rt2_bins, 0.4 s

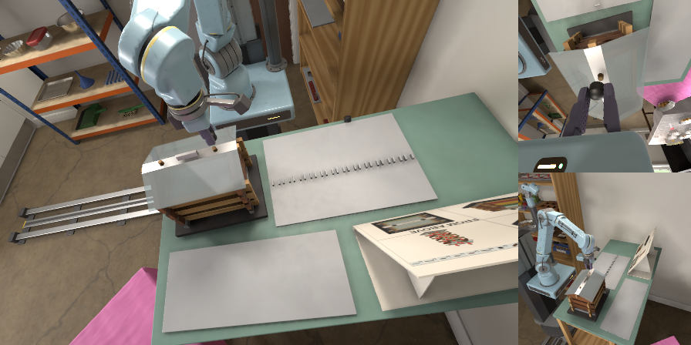R 495 -2 276, 0 0 -100, 100 5 0, 21. Base. Camera 821 139 650, -51 -11 -86, 11 98 -19

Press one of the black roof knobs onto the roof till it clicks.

0 130 124 120 128 128 128 254 128 128 128
